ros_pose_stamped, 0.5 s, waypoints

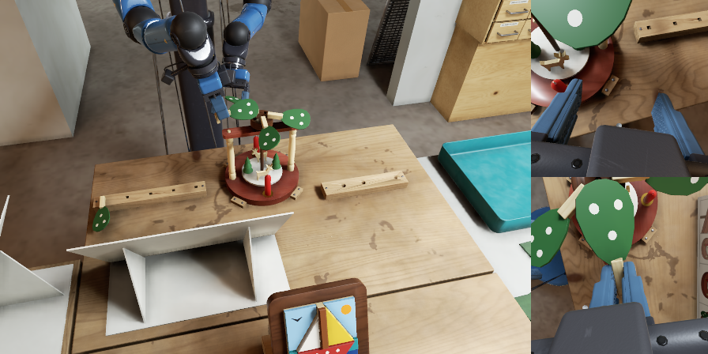R 564 116 1130, -4 24 -97, 99 17 0, 11. L 412 127 1020, 64 -18 -74, -27 -96 0, 78. Base. Camera 1407 154 1735, -71 6 -71, 8 100 0
right_pose: {position: {x: 0.5644, y: 0.1159, z: 1.1304}, orientation: {x: -0.639, y: -0.759, z: -0.078, w: 0.094}}
right_gripper: {position: 0.0109}
left_pose: {position: {x: 0.4117, y: 0.1270, z: 1.0201}, orientation: {x: 0.926, y: -0.125, z: 0.354, w: 0.048}}
left_gripper: {position: 0.0781}
base: {forward: 0.0000, left: 0.0000, turn_left: 0.000}

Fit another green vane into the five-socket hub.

right_pose: {position: {x: 0.5211, y: 0.2209, z: 1.1486}, orientation: {x: -0.316, y: -0.944, z: -0.032, w: 0.089}}
right_gripper: {position: 0.0000}
left_pose: {position: {x: 0.4116, y: 0.1270, z: 1.0202}, orientation: {x: 0.925, y: -0.125, z: 0.354, w: 0.048}}
base: {forward: 0.0000, left: 0.0001, turn_left: 0.000}
